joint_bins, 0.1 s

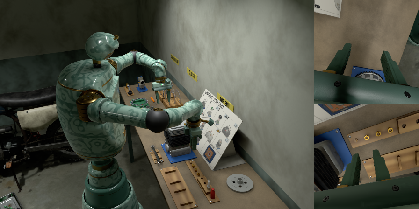R joints 96 29 -105 89 -115 89 23, 508 -143 142, -1 0 -100, 18 -98 0, 24. L joints 84 71 -81 131 -121 95 136, 370 251 207, 7 -20 -98, -97 -26 -1, 56. Torso joints 353. Base. Camera 380 -1330 976, -3 89 -45, 100 0 -6

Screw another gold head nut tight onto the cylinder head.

118 125 126 120 125 119 126 55 128 128 128 128 128 128 128 129 128 128 128 128
